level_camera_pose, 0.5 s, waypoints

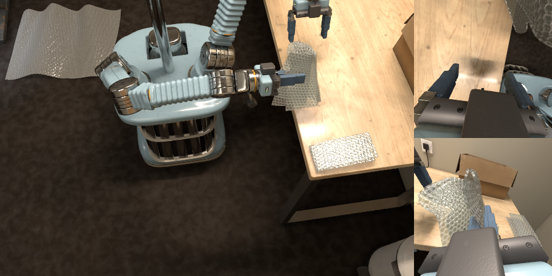R 228 933 596, 99 8 14, 16 -42 -89, 9. L 277 971 772, 5 91 -40, -99 0 -13, 94. Camera 1930, -3 91 40, 100 4 0
R557733399599508514516458411009 L569743443505591460401500487094

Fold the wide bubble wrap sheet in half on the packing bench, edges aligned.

R557734399599507513511522403005
